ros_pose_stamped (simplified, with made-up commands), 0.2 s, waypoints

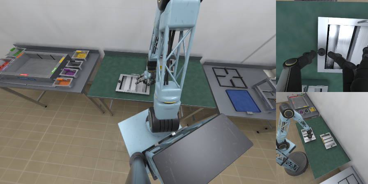R 455 -174 77, 0 0 -100, 57 83 0, 37, tips 0 -31 176, 30 124 157, 0 29 178, -30 124 157. Base. Camera 1 173 837, 46 -23 -86, -44 -90 0
pose: {position: {x: 0.4551, y: -0.1738, z: 0.0766}, orientation: {x: -0.296, y: -0.955, z: -0.001, w: 0.003}}
gripper: {position: 0.0368}
thumb: {thumb_x: 0.0000, thumb_y: -0.0310, thumb_z: 0.1758}
index: {index_x: 0.0303, index_y: 0.1243, index_z: 0.1570}
middle: {middle_x: 0.0000, middle_y: 0.0291, middle_z: 0.1784}
ring: {ring_x: -0.0303, ring_y: 0.1244, ring_z: 0.1569}
base: {forward: 0.0000, left: 0.0000, turn_left: 0.000}

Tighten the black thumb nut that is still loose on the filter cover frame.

pose: {position: {x: 0.4552, y: -0.1738, z: 0.0720}, orientation: {x: -0.128, y: -0.992, z: -0.001, w: 0.003}}
gripper: {position: 0.0370}
thumb: {thumb_x: 0.0000, thumb_y: -0.0306, thumb_z: 0.1750}
index: {index_x: 0.0303, index_y: 0.1244, index_z: 0.1569}
middle: {middle_x: 0.0000, middle_y: 0.0289, middle_z: 0.1784}
ring: {ring_x: -0.0303, ring_y: 0.1241, ring_z: 0.1573}
